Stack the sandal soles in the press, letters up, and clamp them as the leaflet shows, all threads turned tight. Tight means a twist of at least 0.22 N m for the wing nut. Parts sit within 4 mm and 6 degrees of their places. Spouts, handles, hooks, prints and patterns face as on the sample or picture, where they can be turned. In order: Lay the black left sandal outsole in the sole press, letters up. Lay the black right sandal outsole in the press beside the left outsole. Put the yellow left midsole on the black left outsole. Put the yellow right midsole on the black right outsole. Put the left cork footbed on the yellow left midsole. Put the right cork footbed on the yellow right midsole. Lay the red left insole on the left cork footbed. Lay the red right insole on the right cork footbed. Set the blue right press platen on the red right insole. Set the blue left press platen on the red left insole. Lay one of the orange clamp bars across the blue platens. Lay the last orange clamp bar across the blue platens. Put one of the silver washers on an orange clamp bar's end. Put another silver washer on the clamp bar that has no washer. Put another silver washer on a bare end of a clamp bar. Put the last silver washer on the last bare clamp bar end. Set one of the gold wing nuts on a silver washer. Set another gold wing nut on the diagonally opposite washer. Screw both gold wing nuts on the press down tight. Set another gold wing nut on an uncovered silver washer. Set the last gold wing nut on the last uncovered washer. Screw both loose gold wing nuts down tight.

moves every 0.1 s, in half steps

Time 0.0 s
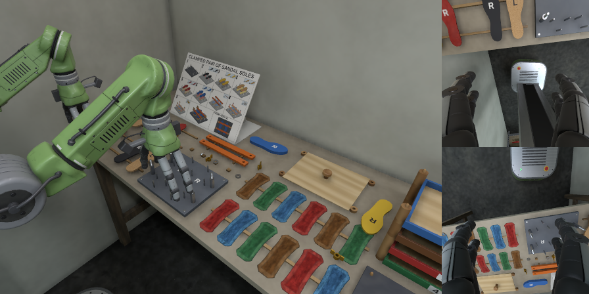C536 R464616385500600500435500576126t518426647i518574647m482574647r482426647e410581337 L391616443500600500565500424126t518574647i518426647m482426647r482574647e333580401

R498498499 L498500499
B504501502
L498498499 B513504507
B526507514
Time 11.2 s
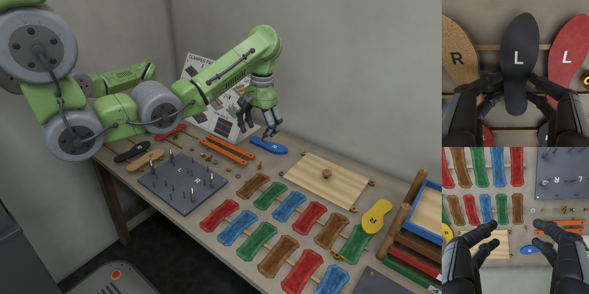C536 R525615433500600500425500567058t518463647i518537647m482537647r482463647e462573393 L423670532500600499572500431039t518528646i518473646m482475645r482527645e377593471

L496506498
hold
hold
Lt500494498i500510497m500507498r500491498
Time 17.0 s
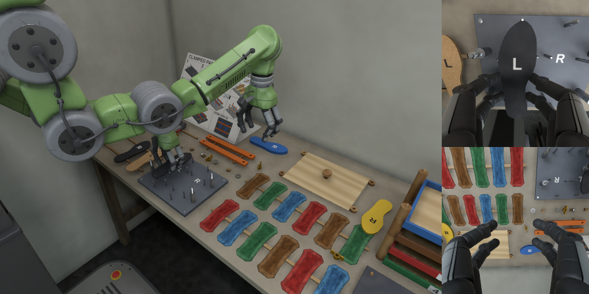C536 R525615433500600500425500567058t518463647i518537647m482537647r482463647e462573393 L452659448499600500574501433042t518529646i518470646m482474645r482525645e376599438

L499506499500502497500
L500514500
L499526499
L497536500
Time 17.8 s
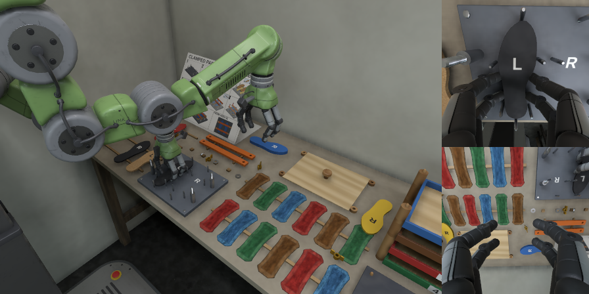C536 R525615433500600500425500567058t518463647i518537647m482537647r482463647e462573393 L452668448500600500574500433042t518529646i518471646m482474645r482525645e376601438

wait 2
Lt500492498i500511498m500508498r500493498
L497498500t500497499i500504499m500503499r500497499
Lt500501500i500499500m500499500r500501500
Lt500501500r500501500
Lt500502500i500498500m500498500r500502500
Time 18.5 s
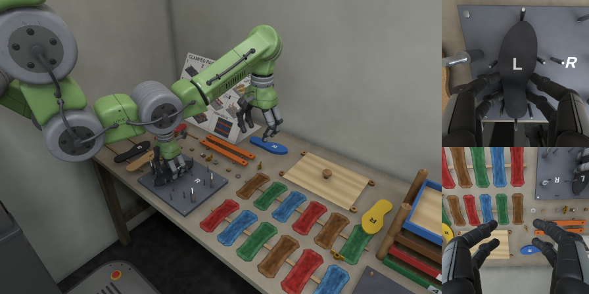C536 R525615432500600500425500567058t518463647i518537647m482537647r482463647e462573393 L452668448500600500574500432046t518531646i518469646m482473646r482527646e376601438

L497492500t500502500i500498500m500498500r500502500
L497468500t500505500i500494500m500493500r500507500
L494442502t500505500m500493500r500507500
L475422517t500503501i500497501m500494501r500506501
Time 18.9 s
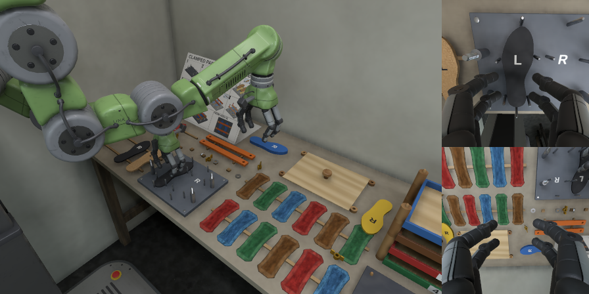C536 R525615433500600500425500567058t518463647i518537647m482537647r482463647e462573393 L452660448501600500574500432056t518536646i518464646m482467646r482533646e375600438

L453418534t500501500m500496501r500504501
L426444555
L406478572
L399500579
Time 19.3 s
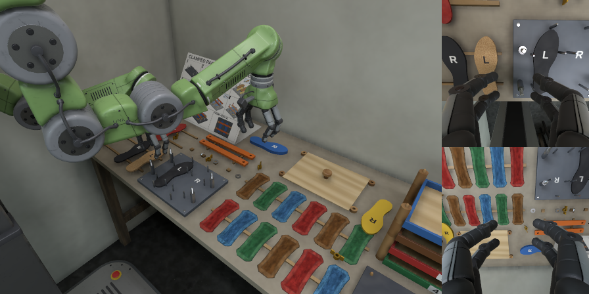C536 R525615433500600500425500567058t518463647i518537647m482537647r482463647e462573393 L435650461501600500574499432057t518536646i518464647m482464647r482536647e363598438

L397508580
L399514579501498501500
L402518576
L414534566
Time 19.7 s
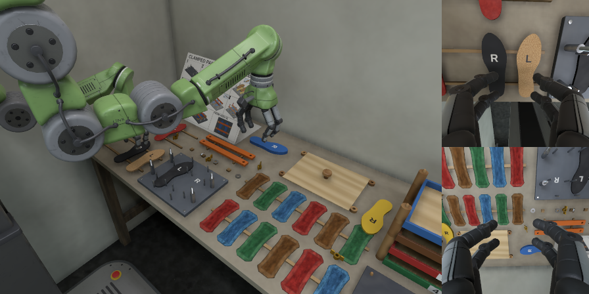C536 R525615433500600500425500567058t518463647i518537647m482537647r482463647e462573393 L415653478502600500574499433057t518536646i518464647m482464647r482536647e351598435

L430550554
L458558531
L485554510
L496534501
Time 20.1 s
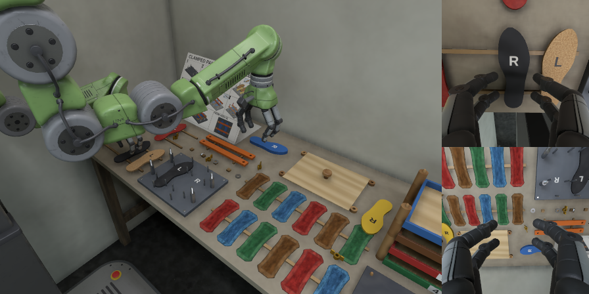C536 R525615433500600500425500567058t518463647i518537647m482537647r482463647e462573393 L408664483501600500574499433057t518536646i518464647m482464647r482536647e349600433

hold
L499500499500500500500
hold
hold
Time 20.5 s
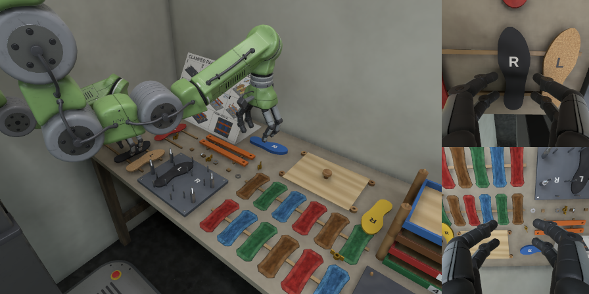C536 R525615433500600500425500567058t518463647i518537647m482537647r482463647e462573393 L408665483500600500574499433057t518536646i518464647m482464647r482536647e349601433

L496508498
L496516498
L497520497501500501500
L497520497
